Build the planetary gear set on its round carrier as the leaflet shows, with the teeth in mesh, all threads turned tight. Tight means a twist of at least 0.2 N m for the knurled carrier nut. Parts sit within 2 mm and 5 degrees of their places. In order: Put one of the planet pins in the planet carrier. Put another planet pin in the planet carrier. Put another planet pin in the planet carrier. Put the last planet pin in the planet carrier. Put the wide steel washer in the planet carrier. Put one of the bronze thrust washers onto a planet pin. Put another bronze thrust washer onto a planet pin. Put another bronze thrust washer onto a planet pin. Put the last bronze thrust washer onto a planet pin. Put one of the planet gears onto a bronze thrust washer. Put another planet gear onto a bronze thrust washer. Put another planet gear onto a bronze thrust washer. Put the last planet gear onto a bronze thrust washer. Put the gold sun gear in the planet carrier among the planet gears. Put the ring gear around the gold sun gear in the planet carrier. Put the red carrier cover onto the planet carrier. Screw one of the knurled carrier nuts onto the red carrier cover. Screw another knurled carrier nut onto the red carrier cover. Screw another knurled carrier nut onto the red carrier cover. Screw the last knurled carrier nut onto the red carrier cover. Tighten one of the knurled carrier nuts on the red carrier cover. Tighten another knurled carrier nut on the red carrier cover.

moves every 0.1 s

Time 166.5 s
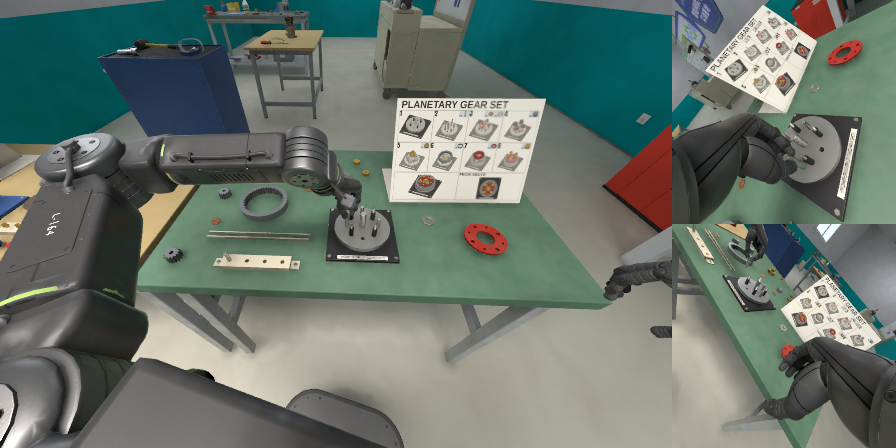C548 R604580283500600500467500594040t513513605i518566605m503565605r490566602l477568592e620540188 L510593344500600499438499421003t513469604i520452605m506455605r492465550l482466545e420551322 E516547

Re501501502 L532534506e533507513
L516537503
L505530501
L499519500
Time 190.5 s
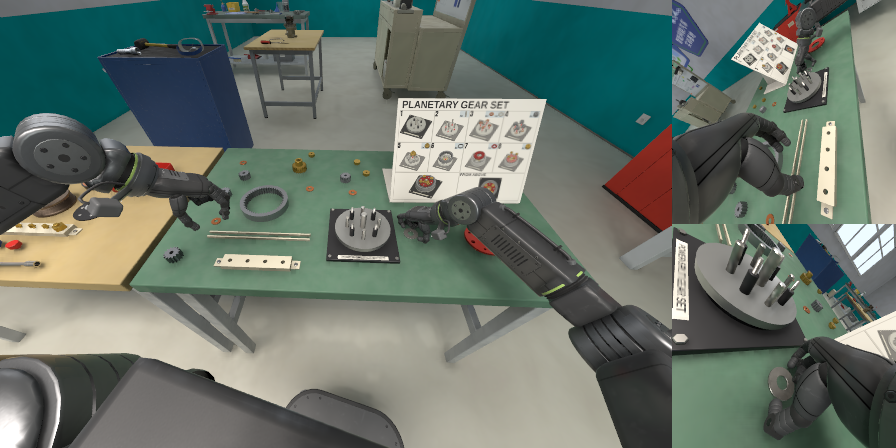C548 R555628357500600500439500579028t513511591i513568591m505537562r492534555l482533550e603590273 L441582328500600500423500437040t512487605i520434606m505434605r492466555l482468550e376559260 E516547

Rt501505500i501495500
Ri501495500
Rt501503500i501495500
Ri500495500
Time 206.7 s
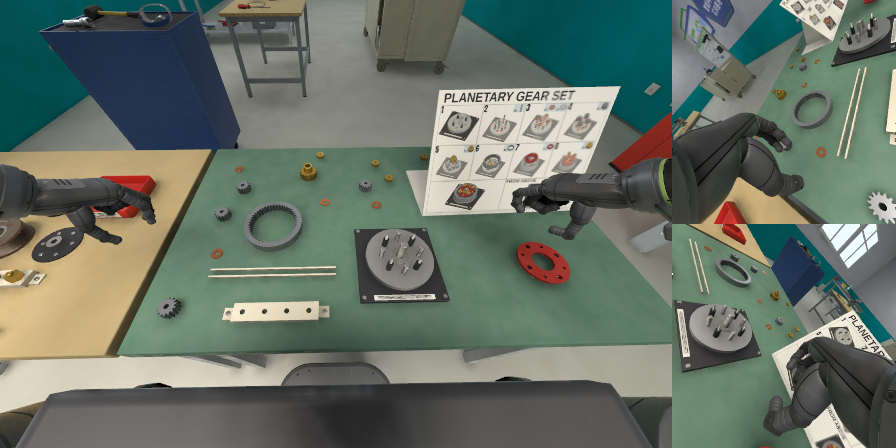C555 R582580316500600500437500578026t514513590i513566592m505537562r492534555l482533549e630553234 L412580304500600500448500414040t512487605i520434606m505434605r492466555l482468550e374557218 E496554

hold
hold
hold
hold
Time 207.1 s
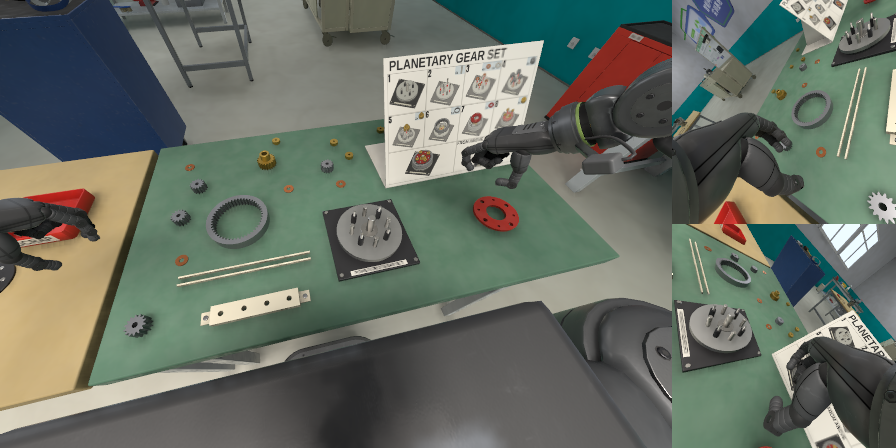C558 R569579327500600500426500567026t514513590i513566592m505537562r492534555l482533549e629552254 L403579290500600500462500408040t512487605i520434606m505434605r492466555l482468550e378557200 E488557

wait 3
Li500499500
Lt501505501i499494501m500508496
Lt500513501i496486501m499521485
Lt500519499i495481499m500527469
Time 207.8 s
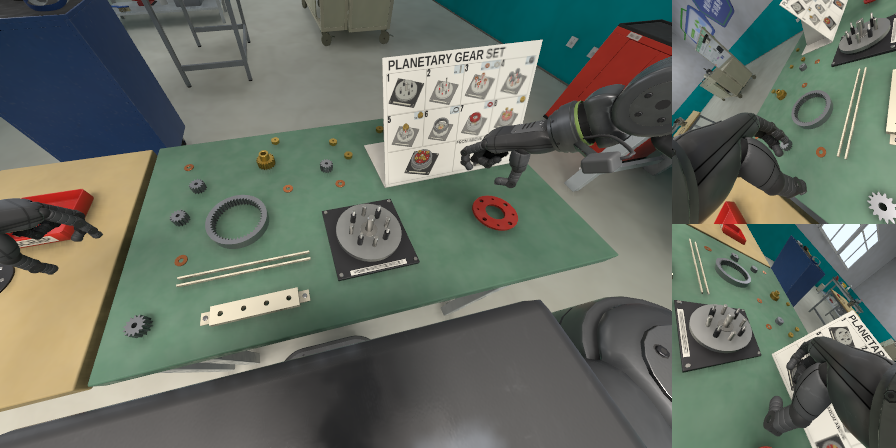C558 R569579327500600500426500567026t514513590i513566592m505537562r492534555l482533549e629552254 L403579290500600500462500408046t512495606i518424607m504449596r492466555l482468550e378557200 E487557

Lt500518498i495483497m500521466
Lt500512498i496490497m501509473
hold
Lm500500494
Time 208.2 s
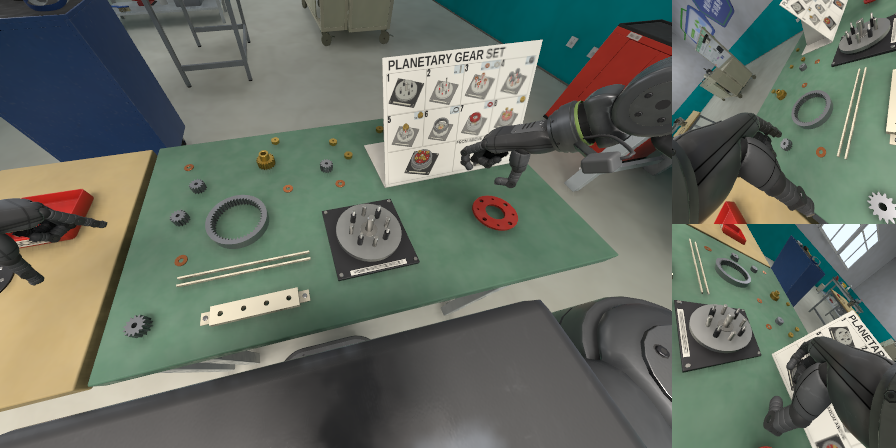C558 R569579327500600500426500567026t514513590i513566592m505537562r492534555l482533549e629552254 L403579290500600500462500408060t512510603i513411604m505463564r492466555l482468550e378557200 E487557

hold
L504500502t500493501i500505502
L511500507t501489497i500510499
L522501515t500486491i500511496
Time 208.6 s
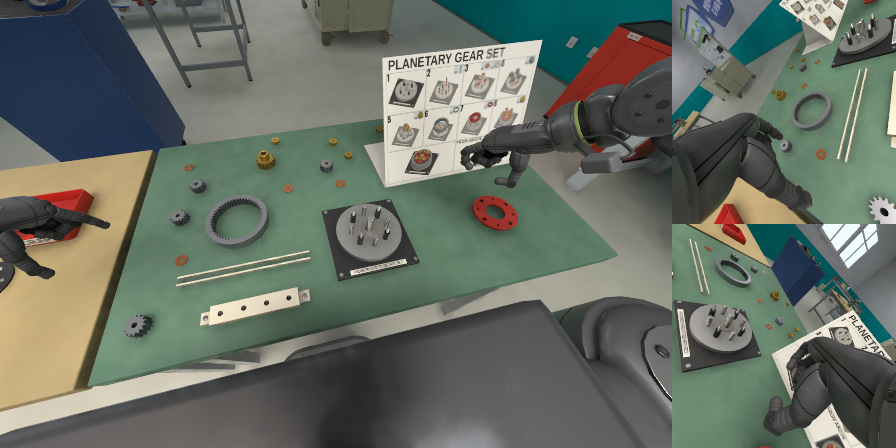C558 R569579327500600500426500567026t514513590i513566592m505537562r492534555l482533549e629552254 L405579292500600500462500408047t513501603i513419605m505463562r492466555l482468550e377556201 E487557

L533502524500501500500t500488487i500511490
L543504531t500489489i500511488
L548507535i500511491
L550509536501501500500i500503495
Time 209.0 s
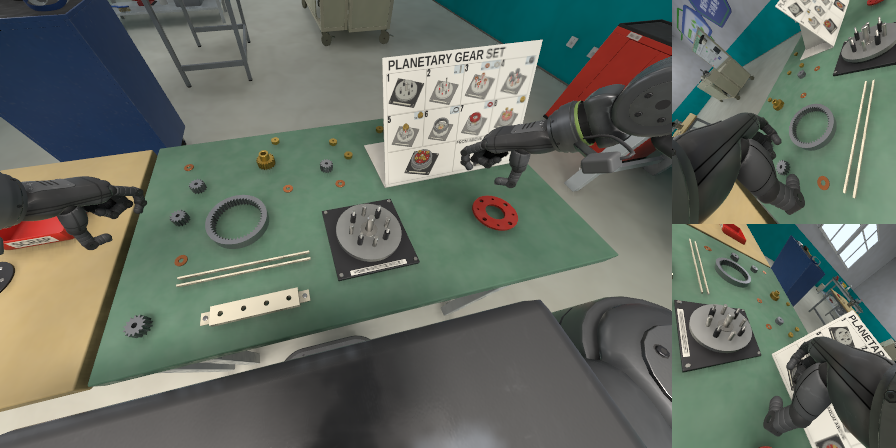C558 R569579327500600500426500567026t514513590i513566592m505537562r492534555l482533549e629552254 L419581303499600499461499408028t513488591i513433592m505463562r492466555l482468550e373552216 E487557

L551511536501502500500t500497499i500502498
L551512536i500502499
L551514536t500496499i501505499m500500498r500500498l500499499e508493569
L551514536501501499500t500499500i500500501m501500500r499500500l500499500e513492567
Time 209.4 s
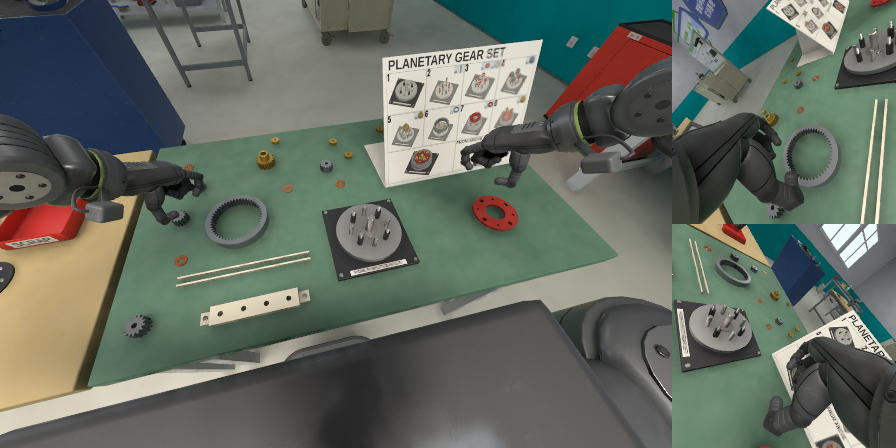C558 R569580327500600500426500567026t514513590i513566592m505537562r492534555l482533549e629552254 L437586316499600499460499409023t513485590i514436591m505463561r492466554l482467549e373550240 E487557

L551515536t500498500i500502500m500500499r500500499
L550515535501501499500t500501501i500499501m500500501r500500501l500500501
L550515535501501500500t500501500r500500501
L550515536501501500500
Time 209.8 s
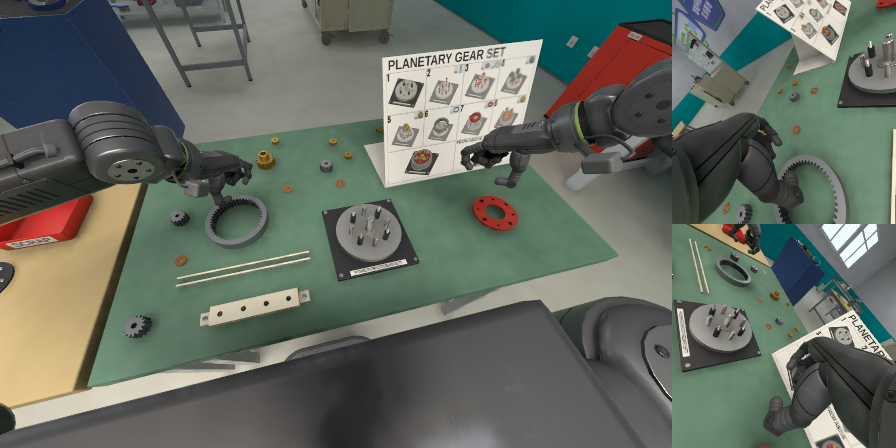C558 R569580327500600500426500567026t514513590i513566592m505537562r492534555l482533549e629552253 L455591328500600499458499409024t513486591i514435592m505463562r492466555l482467550e381549263 E487557

L550514536501502500500e537502556
L550513536
L550511536
L550510537
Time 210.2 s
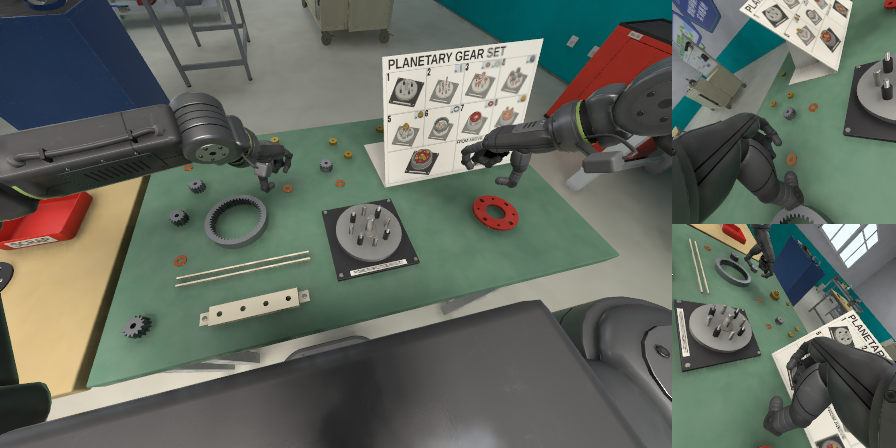C558 R569579327500600500426500567026t514513590i513566592m505537562r492534555l482533549e629552253 L473595342499600499457499410024t513486590i514435592m505463562r492466555l482467550e394549282 E487557

L550508537502501499500
L551506537e552504537
L551504537501501500500e553502532
L549508536501501500500e556504529
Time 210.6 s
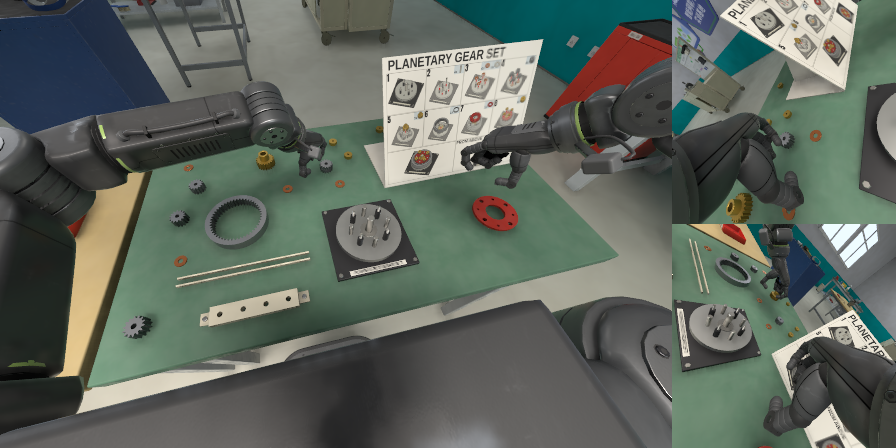C558 R569580327500600500426500567026t514513590i513566592m505537562r492534555l482533549e629552253 L491598355500600499456499410024t513486590i514435592m505463562r492466555l482467550e412551295 E487557

L546517534
L538528528502501499500
L526541519
L514545510
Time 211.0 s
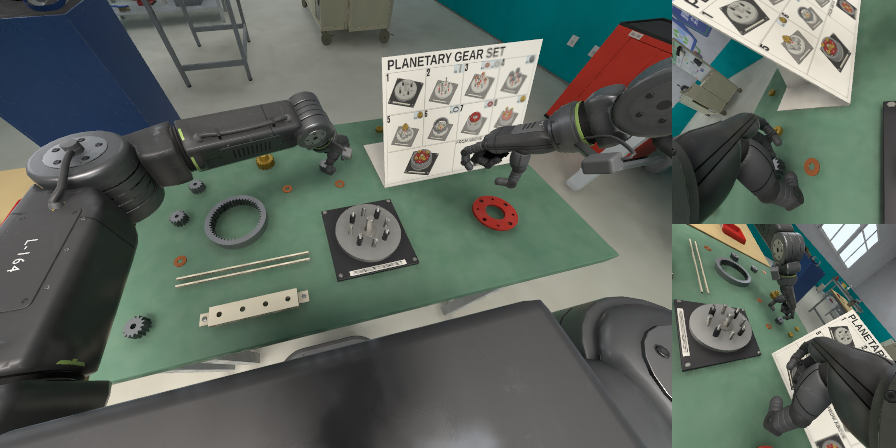C558 R568580327500600500426500567026t514513590i513566592m505537562r492534555l482533549e628552253 L503609364500600499454499411024t513486590i514435592m505463562r492466555l482467550e428557302 E487557

L504540504
L500528501501500500500
hold
L499505499
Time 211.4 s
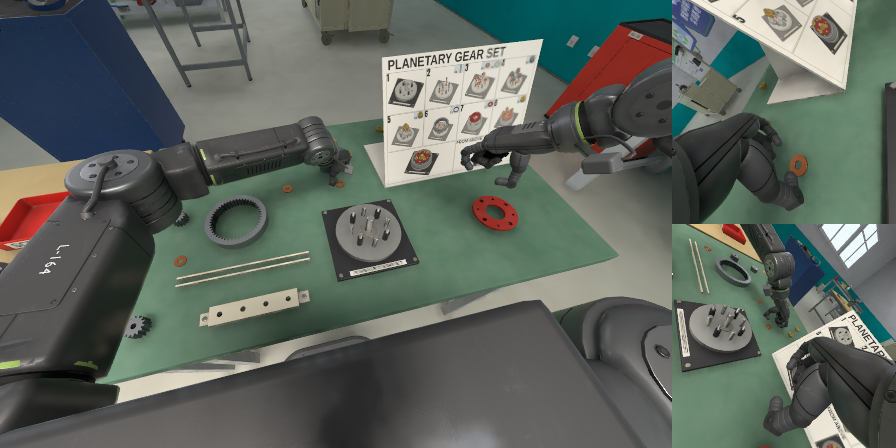C558 R568580327500600500426500567026t514513590i513566592m505537562r492534555l482533549e629552253 L504618365500600500454500411024t513486590i514435592m505463562r492466555l482467550e431563302 E487557

hold
hold
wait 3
L498499499
L497499499
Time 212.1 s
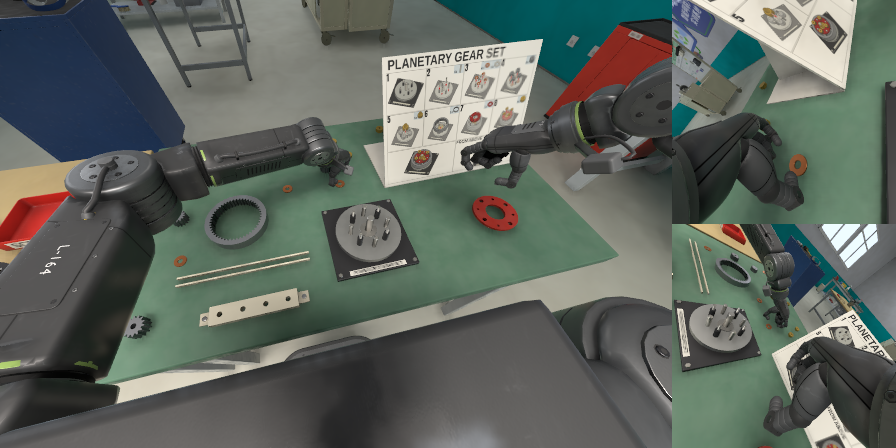C558 R568580327500600500426500567026t514513590i513566592m505537562r492534555l482533549e629552253 L504618365500600500454500411024t513486590i514435592m505463562r492466555l482467550e431564302 E487557

hold
hold
hold
L499507498e501500500
L499514498
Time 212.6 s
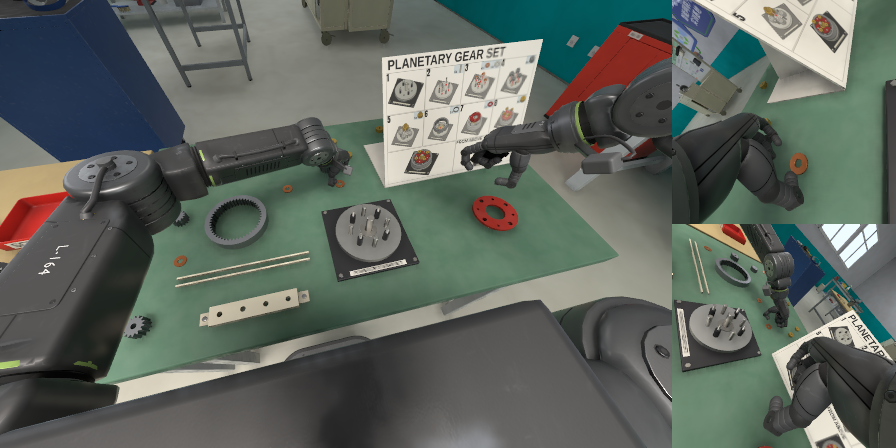C558 R568580327500600500426500567026t514513590i513566592m505537562r492534555l482533549e629552253 L504619365500600500454500411024t513486590i514435592m505463562r492466555l482467550e431563302 E487557

L499518498
L500517498
L500511499
hold
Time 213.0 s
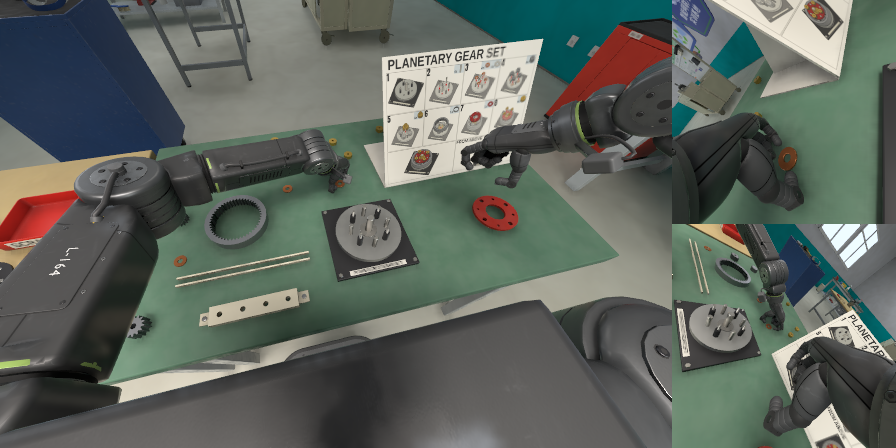C558 R568579327500600500426500567026t514513590i513566592m505537562r492534555l482533549e629552253 L504625365500600500454500411024t513486590i514435592m505463562r492466555l482467550e432566302 E487557

hold
hold
Lt501496500i500505500
hold
hold
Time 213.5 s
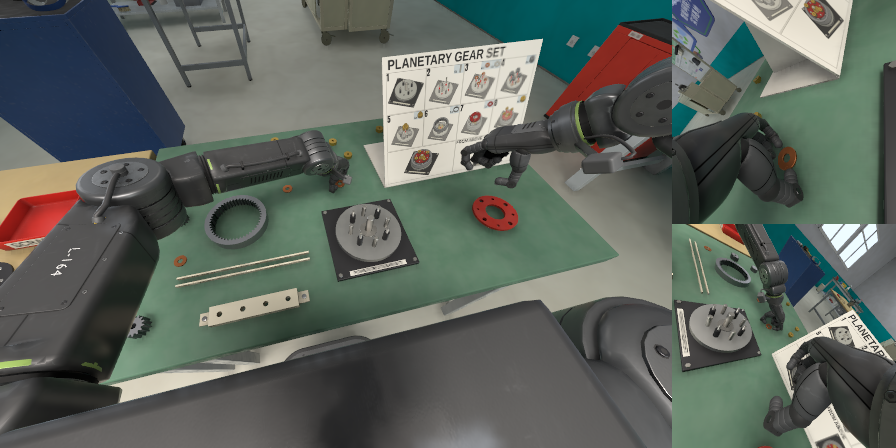C558 R568579327500600500426500567026t514513590i513566592m505537562r492534555l482533549e629552253 L504625365500600500454500411019t514483590i514439591m505463562r492466555l482467550e432566302 E487557

L499500498t500498500i500505500
Lt500498500i500505500
hold
Lt500497500i500504501
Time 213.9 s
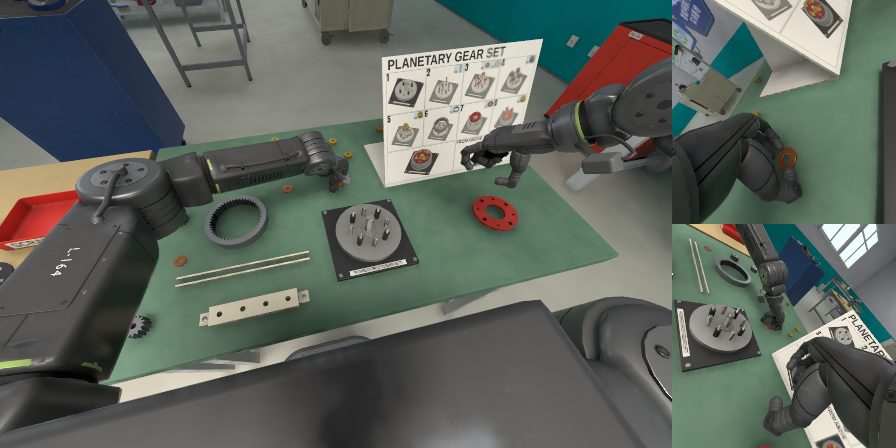C558 R568579327500600500426500567026t514513590i513566592m505537562r492534555l482533549e629552253 L504625365500600500454500411014t514481590i514444591m505463562r492466555l482467550e432566302 E487557

Lt500497500i500504501
Li500502500
Lt500499499
Lt501497499i501504498m500500498r500500498l500500498
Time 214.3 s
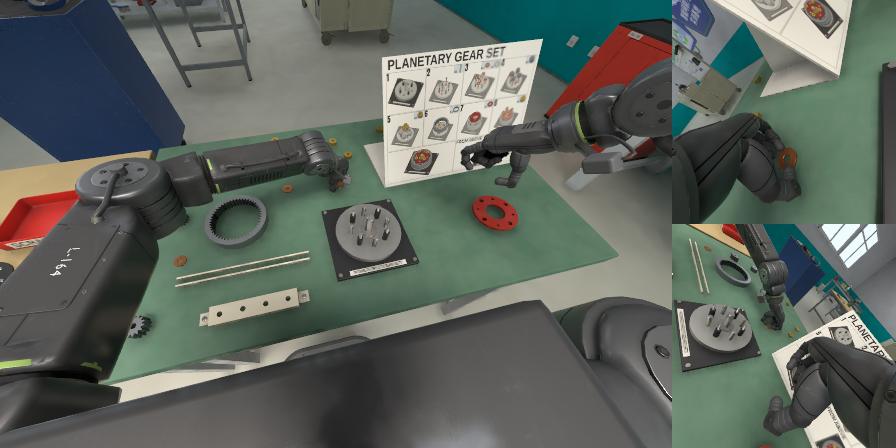C558 R568579327500600500426500567026t514513590i513566592m505537562r492534555l482533549e629552253 L504625365500600500454500411013t514479590i514444592m505463562r492466555l482467550e432566302 E487557

Lm500500497
Lt501496499i501505498r500500497l501500498
Lm500500497l501500498
Lt500496499i501506498m500500497r500500498
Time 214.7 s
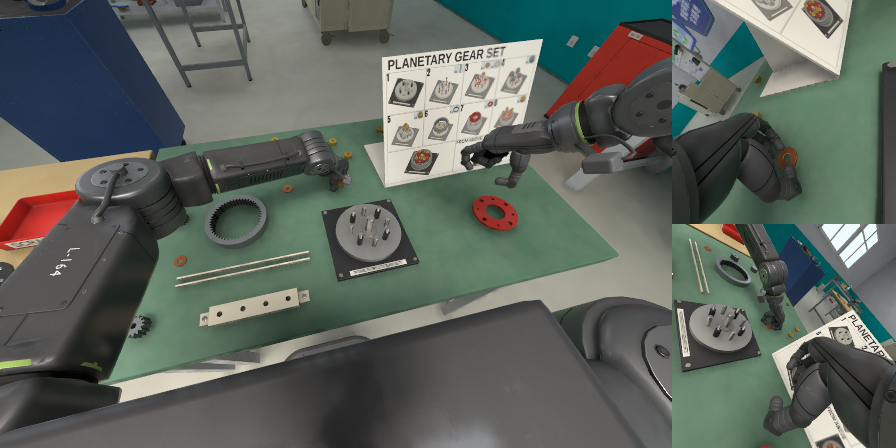C558 R568579327500600500426500567026t514513590i513566592m505537562r492534555l482533549e629552253 L504625365500600500454500411012t515479591i515444592m505463558r492466552l482467548e432566302 E487557

hold
Lm500500497r500500498l500500498
hold
L500497499
L500491499m500500498r500500498l500499498
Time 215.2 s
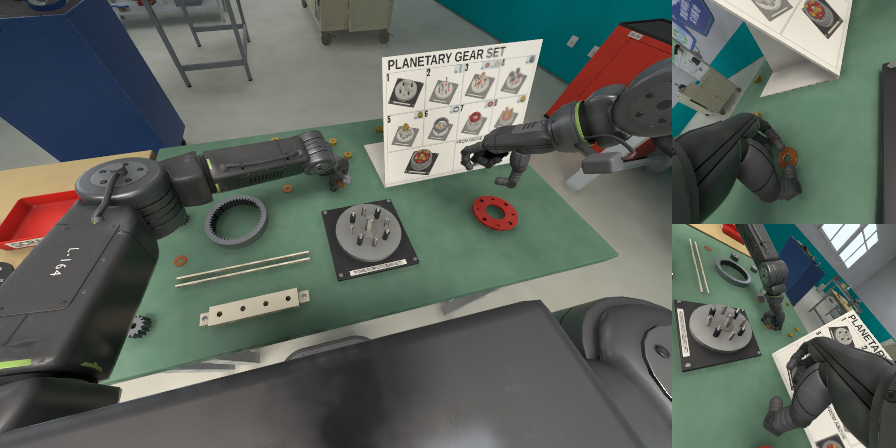C558 R568579327500600500426500567026t514513590i513566592m505537562r492534555l482533549e629552253 L504625365500600500454500411012t515479591i515445592m505463555r492467550l482467545e432566302 E487557

L500485499
L499481499t500495498i501507498m500499498r500499498
L499477498
L499473497
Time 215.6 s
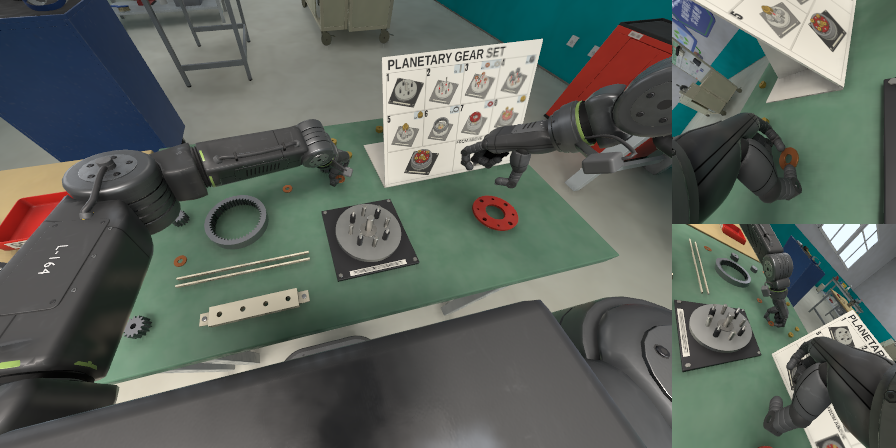C558 R568579327500600500426500567026t514513590i513566592m505537562r492534555l482533549e629552253 L504618365500600500454500411012t515479591i515445592m505462553r492466548l482466544e431563302 E487557

L502465493r500499499l500499499
L506456485e496473501
L511455472e495472500
L515460459e495475499
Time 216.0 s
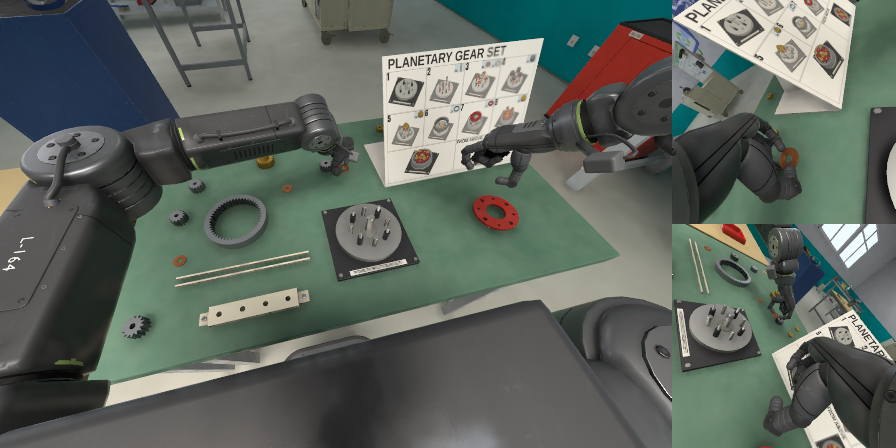C558 R568579327500600500426500567026t514513590i513566592m505537562r492534555l482533549e629552253 L506604358500600500454500411012t515479591i515445592m505462553r492465547l482465543e429555302 E487557

L519471450i501507497r499499499e497482499
L522482444e502487500
L522495444e505492501
L521507446e508500502
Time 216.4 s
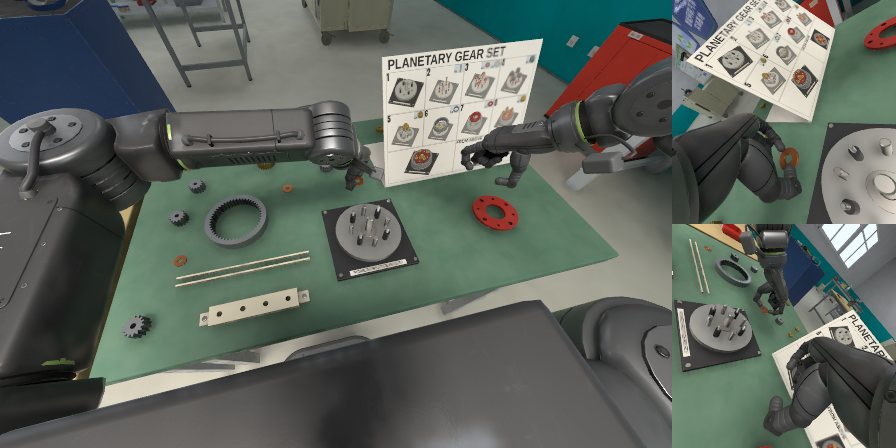C558 R568579327500600500426500567026t514513590i513566592m505537562r492534555l482533549e629552253 L514598340500600501454501411012t515479591i515445592m505462553r491464547l482465543e428550302 E487557

Re500499501 L516516458
L509522474
L504520488
L500513496
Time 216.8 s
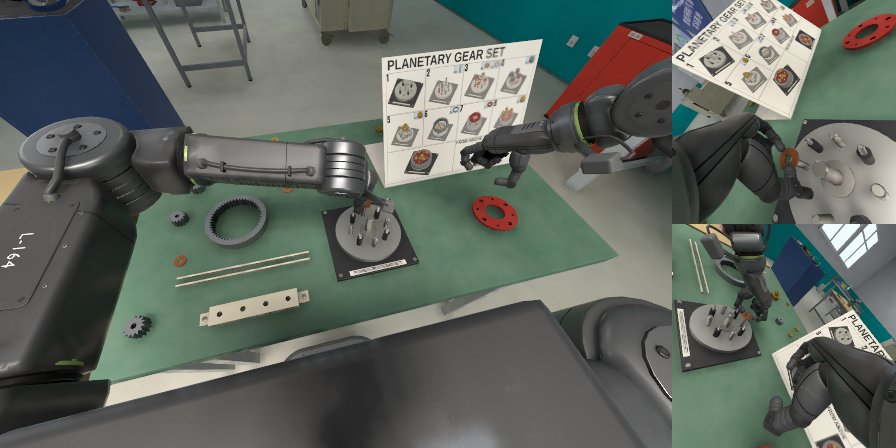C558 R568580327500600500426500567026t514513590i513566592m505537562r492534555l482533549e628552253 L517605332500600500454500411012t515479591i515445592m505462553r491464547l482465543e431553303 E487557

hold
hold
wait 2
L500501500
L500504500
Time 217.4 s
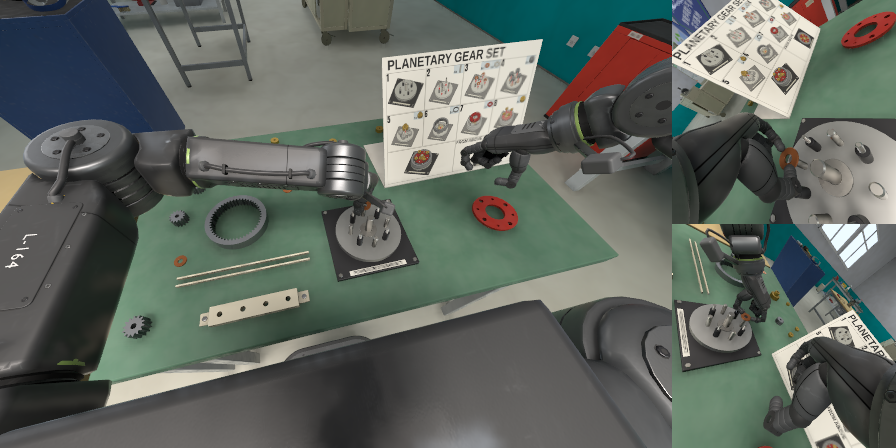C558 R568580327500600500426500567026t514513590i513566592m505537562r492534555l482533549e629552253 L517606332500600500454500411012t515479591i515445592m505462553r491464547l482465543e431554303 E487557

L500506500
L499506499
L499506499
L499506499
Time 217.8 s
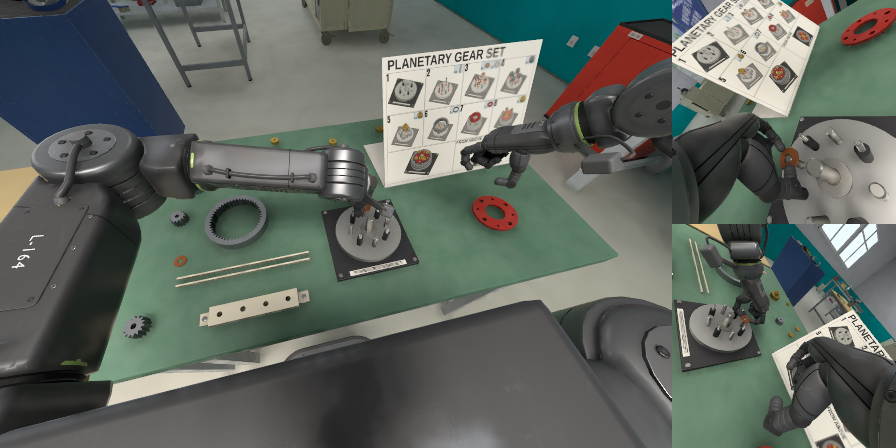C558 R568580327500600500426500567026t514513590i513566592m505537562r492534555l482533549e629552253 L517608332500600500454500411012t515479591i515445592m505462553r491464547l482465543e431555303 E487557

L499507499
L499507499
L500506499
L500506499
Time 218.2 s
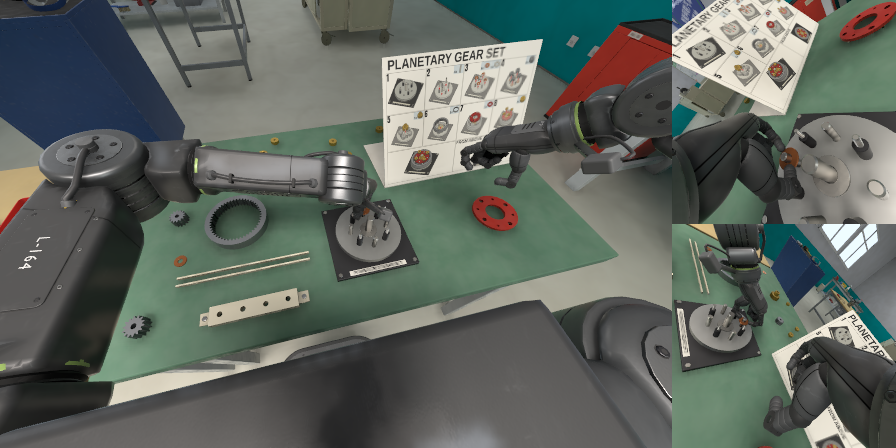C558 R568580327500600500426500567026t514513590i513566592m505537562r492534555l482533549e629552253 L517611332500600500454500411012t515479591i515445592m505462553r491464547l482465543e431557303 E487557

L500506499t498495498i501507496
L499506498
hold
hold
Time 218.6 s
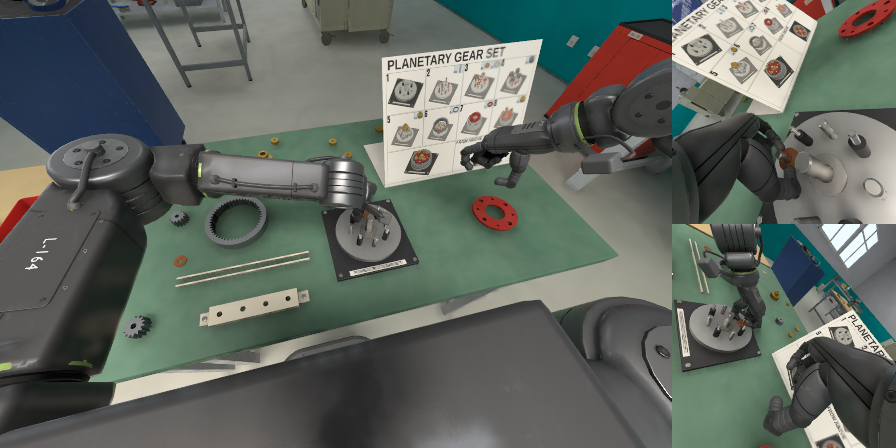C558 R568580327500600500426500567026t514513590i513566592m505537562r492534555l482533549e628552253 L517613332500600500454500411012t514479592i514445592m505462553r491464547l482465543e431558303 E487557

hold
Lt499496498i501505498
Lt500499499i501502499
Lt500501500i500499500
Lt500502500
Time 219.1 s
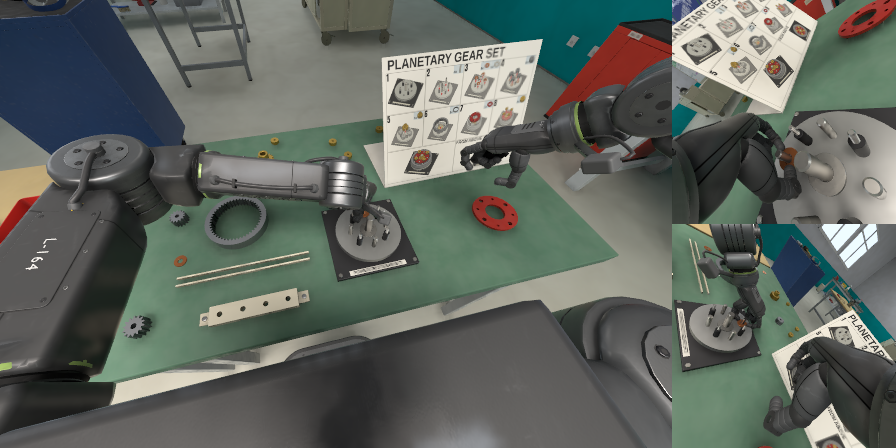C558 R568580327500600500426500567026t514513590i513566592m505537562r492534555l482533549e628552253 L517613332500600500454500411013t514479591i515445592m505462553r491464547l482465543e431558303 E487557

Lt499503500i499497500
Lt499503500i499497500
Lt499503500i499497500
Lt499503500i500498500
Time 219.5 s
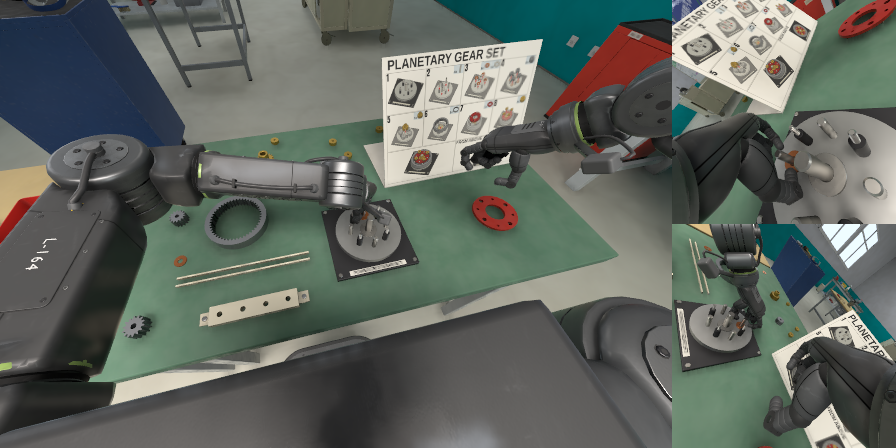C558 R568580327500600500426500567026t514513590i513566592m505537562r492534555l482533549e628552253 L517613332500600500454500411019t514483591i514441592m505462553r491464547l482465543e431558303 E487557

L499500499
hold
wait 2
L500490499
L500480499t499500500
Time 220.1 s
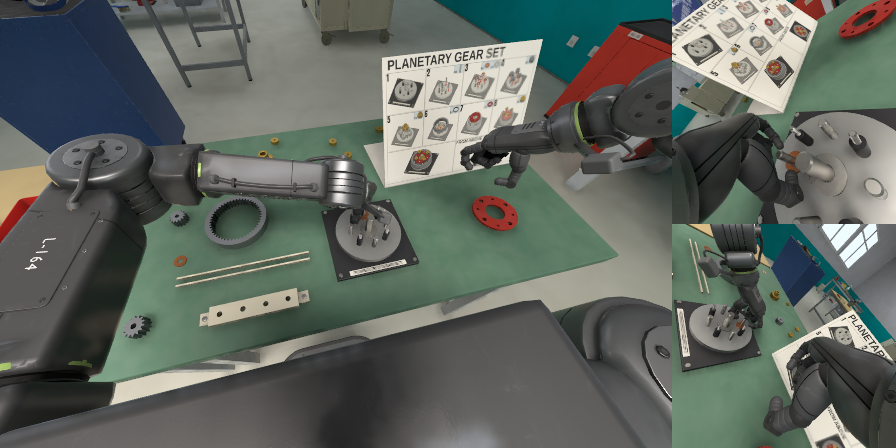C558 R568580327500600500426500567026t514513590i513566592m505537562r492534555l482533549e628552253 L518612332500600500454500411020t514484591i514441592m505462553r491464547l482465543e431558303 E487557

L499471499
L498467499t500498500i500499500m500501503r500500501l500501502
L495465501t501497500m500500505r500501503
L489467505t500500499i499496499m500500505r500502506l501502505
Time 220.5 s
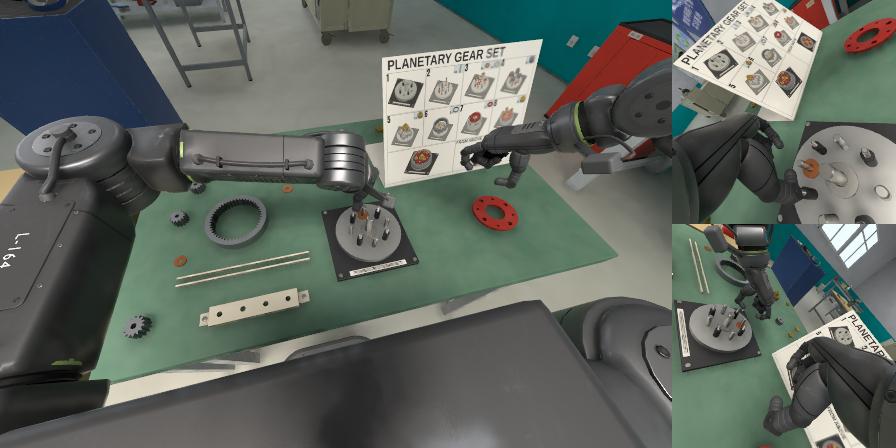C558 R568580327500600500426500567026t514513590i513566592m505537562r492534555l482533549e628552253 L517600332500600500454500411018t513483591i514440592m505463556r491465549l481466545e430552302 E487557

L473476514t500503499i499495499m500500505r500501504l500500503e478485493
L458487522m500500504l500500503
L447494528i500498500m500501504r500500502l500500501
L444498530l500500501
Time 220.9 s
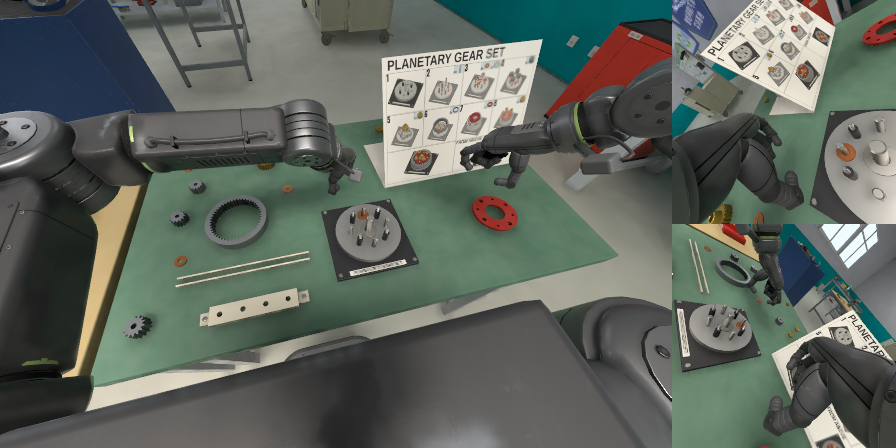C558 R568580327500600500426500567026t514513590i513566592m505537562r492534555l482533549e629552253 L503596340500600500454500411024t513486591i513436591m505463561r491466553l481466548e420549299 E487557

L443499530l501500501
L443500530r500500502
L444502530
L444506530e475505484
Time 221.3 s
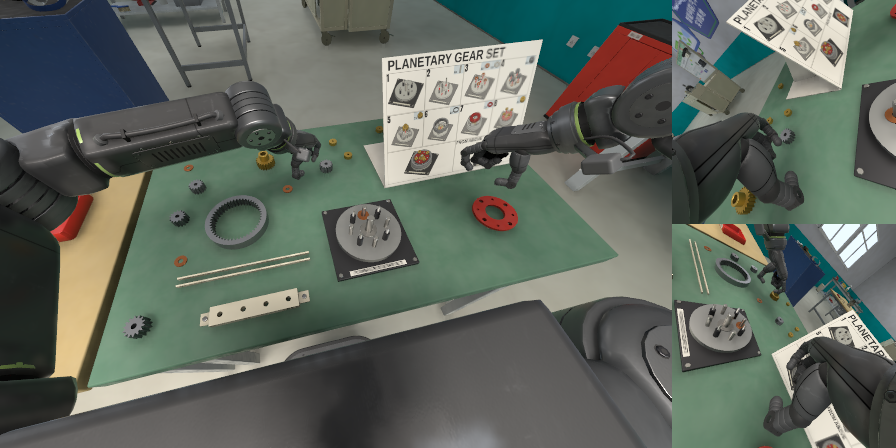C558 R568580327500600500426500567026t514513590i513566592m505537562r492534555l482533549e629552253 L483596352500600500454500411024t513486590i514436591m505464562r491466555l482466549e408551293 E487557

L448517528l500501501e481507487
L454529524e485514490
L467541516
L480548509
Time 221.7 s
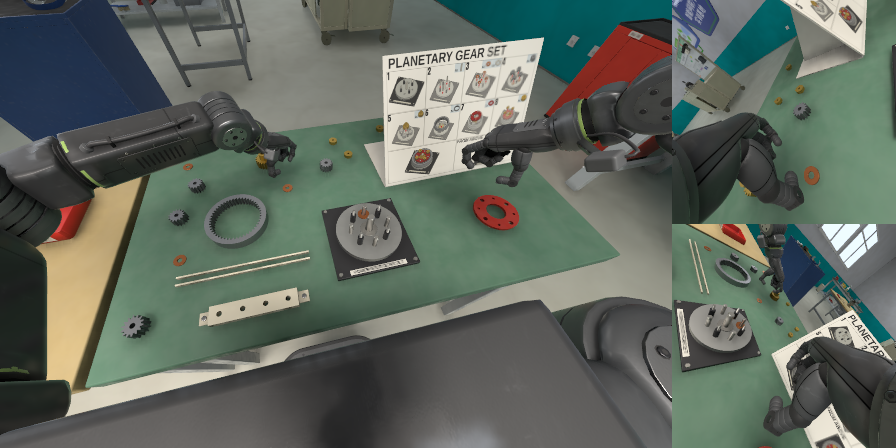C558 R569579327500600500426500567026t514513590i513566592m505537562r492534555l482533549e629552253 L468606360500600499454500411024t513486590i514436591m505464562r491466555l482467550e402554288 E487557

L491544503
L497534500
L499519499
L500508499
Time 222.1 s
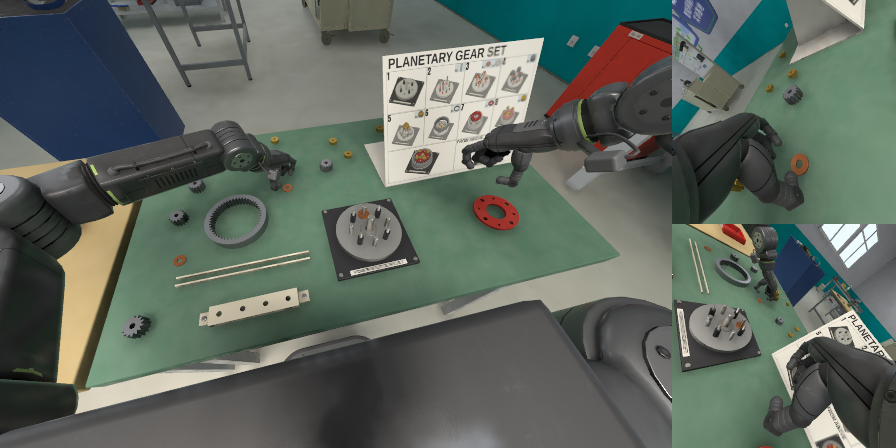C558 R569579327500600500426500567026t514513590i513566592m505537562r492534555l482533549e629552253 L467618360500600500454500411024t513486590i514436591m505464562r491466555l482467550e402561288 E487557

hold
hold
hold
L499506498
L499514498
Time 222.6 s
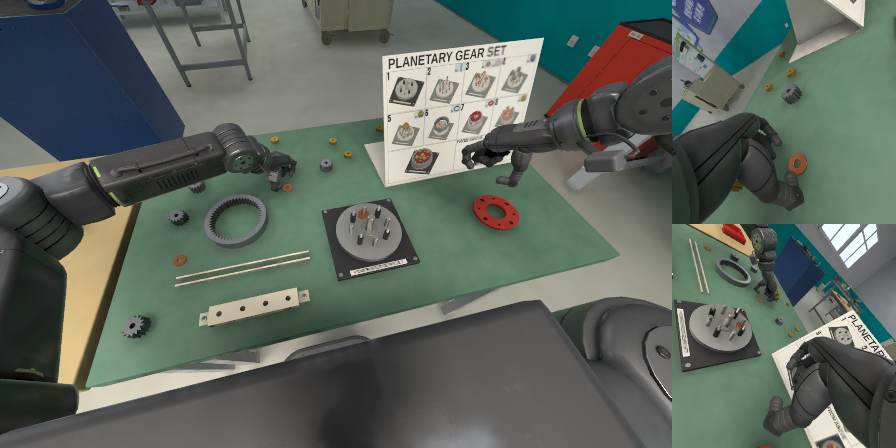C558 R569579327500600500426500567026t514513590i513566592m505537562r492534555l482533549e629552253 L467619360500600500454500411024t513486590i514436591m505464562r491466555l482467550e402562288 E487557

L499518498
L499517498
L499510498
hold
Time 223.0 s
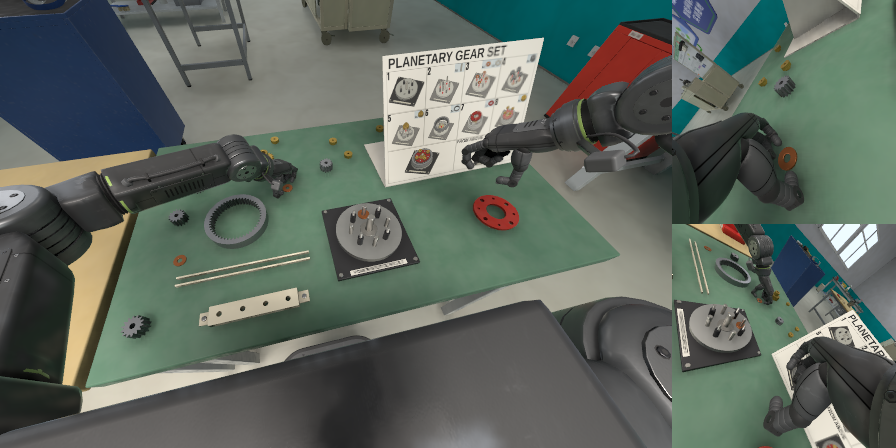C558 R569579327500600500426500567026t514513590i513566592m505537562r492534555l482533549e629552253 L467624360500600500454500411024t513486590i514436591m505464562r491466555l482467550e403565288 E487557

L499501499
hold
Lt500498500i500502500
Lt500495500i500505500
hold
Li501504501
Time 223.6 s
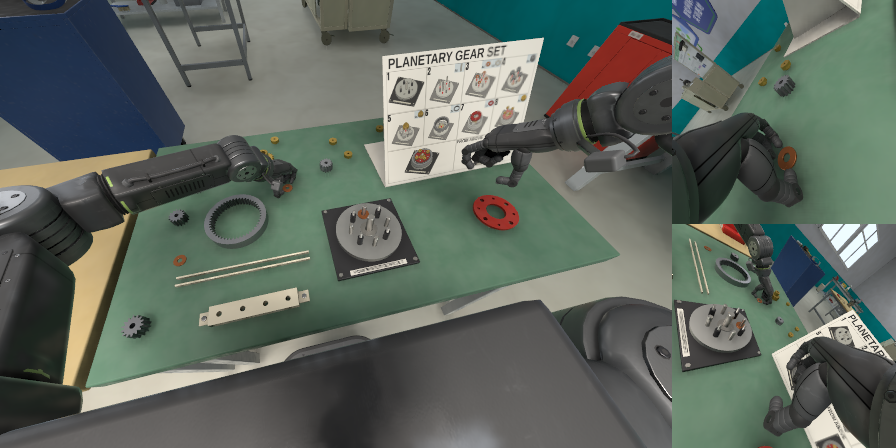C558 R569579327500600500426500567026t514513590i513566592m505537562r492534555l482533549e629552253 L467625360500600500454500411018t513482590i514439591m505464562r491466555l482467550e403565288 E487557

Li501504501
Lt501498500i501504501
Lt501498500i500505500
Lt501497500i500505500
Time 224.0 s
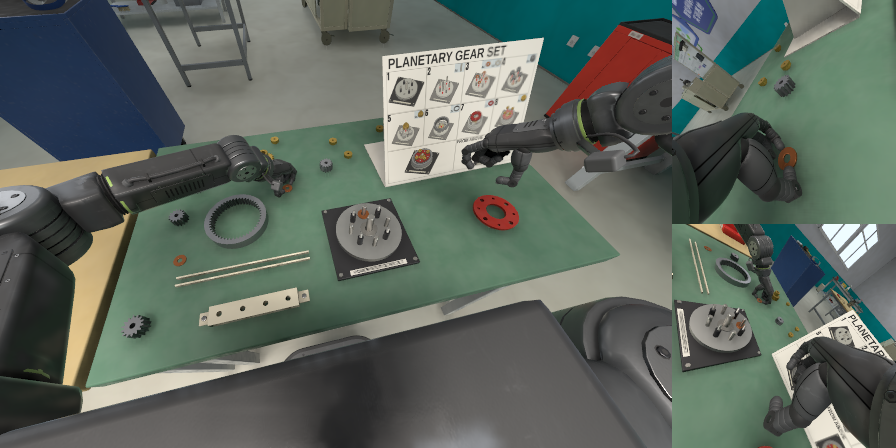C558 R569579327500600500426500567026t514513590i513566592m505537562r492534555l482533549e629552253 L467624360500600500454500411013t514480591i515444592m505464562r491466555l482467550e403565288 E487557

Lt500497500i500503500
Lt500499499i500502499
Lt500497499i501504498m500500498r500500498l501500498
Lm500500497
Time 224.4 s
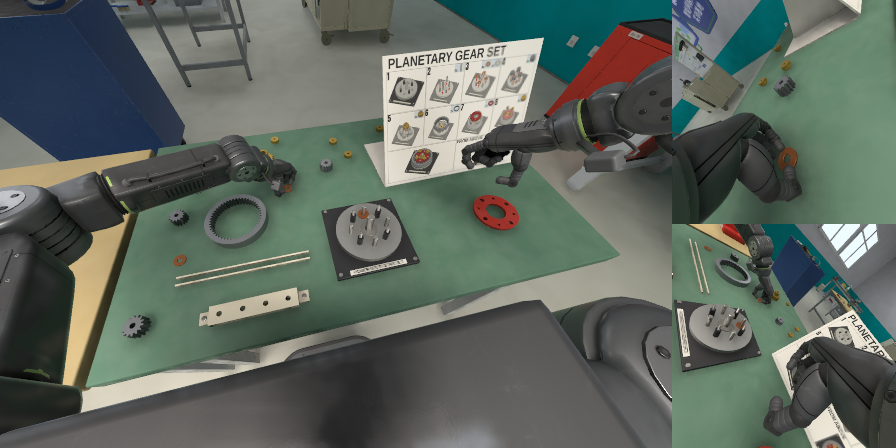C558 R569579327500600500426500567026t514513590i513566592m505537562r492534555l482533549e629552253 L467624360500600500454500411012t514479590i514445592m505464562r491466555l482467549e403565288 E487557

Lt500496499i501505498r500500498
L500500499m500500497r500500498l500500498
Li501506498m500500497r500500498
Lt500495498i501507497r500500498l500500498
